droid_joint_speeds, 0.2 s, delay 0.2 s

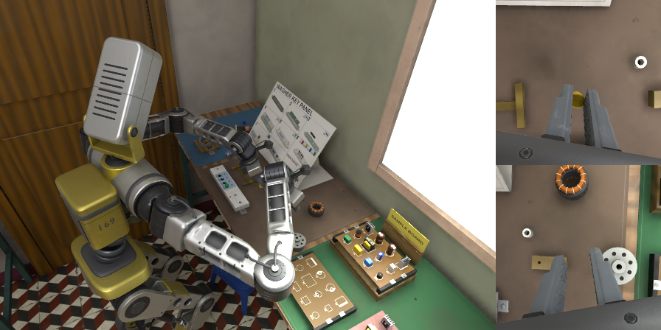R joints 70 77 -61 126 -107 83 47, 428 -311 133, 43 0 -90, 0 -100 0, 25. L joints 81 1 -84 81 -117 81 51, 482 -112 70, 33 -19 -93, -49 -87 0, 13. Torso joints 334. Base. Camera -186 -773 932, 51 57 -64, 74 -67 0

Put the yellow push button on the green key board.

[0.00, 0.00, 0.00, 0.00, 0.00, 0.00, 0.00, 0.77, -0.04, 0.60, 0.04, 0.91, -0.03, 0.27, 0.57, 0.91, 0.000, 0.000, 0.000, 0.00]
